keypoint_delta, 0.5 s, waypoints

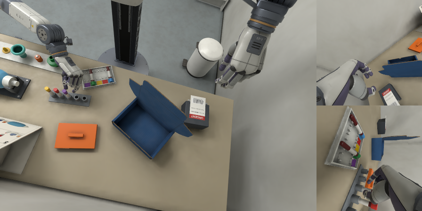R -255 752 310, -25 68 -68, 94 0 -34, 10, tips 15 29 124, 15 65 126, 7 43 74, -10 40 66, -22 39 60. L 256 397 239, 0 100 0, 21 0 98, 30, tips 15 -24 124, 24 -69 125, 7 -70 125, -10 -40 66, -21 -39 60. Camera 1612, 17 93 32, 98 -18 0

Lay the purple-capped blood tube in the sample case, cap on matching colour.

R490509476501499501501499501t500500500i500500500m500500500r500500500l500500500 L500500500t500500499i500501500m500500500r500500500l500500499
